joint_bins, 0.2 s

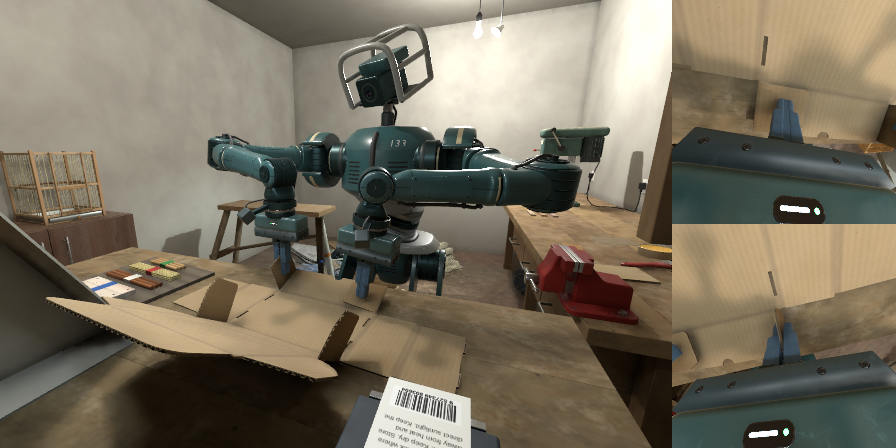R joints 96 30 -100 101 -86 83 -110, 446 -98 49, -1 -1 -100, -1 -100 1, 2. L joints 82 34 -86 102 -94 85 -114, 445 91 34, 0 -11 -99, -3 -99 11, 0. Torso joints 327. Base. Camera 971 302 298, -87 -44 -23, -45 89 -1

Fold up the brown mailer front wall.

128 128 128 128 128 128 128 1 127 128 128 129 127 127 129 0 128 128 128 128
